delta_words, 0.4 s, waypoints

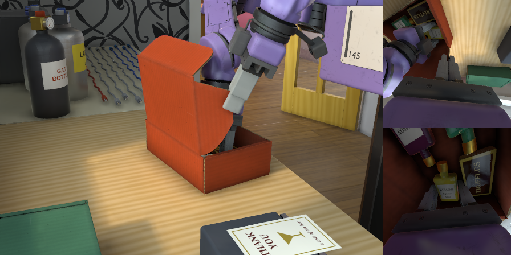R 35 357 757, -11 97 -22, 93 18 31, 50. L 69 215 678, -39 92 11, -1 12 -99, 6. Base. Camera 1119, 0 36 93, 100 0 0

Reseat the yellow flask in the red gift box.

R left 3 down 3 away 5 cw 1 close 3 L up 1 tipaway 0 close 6 B500500500
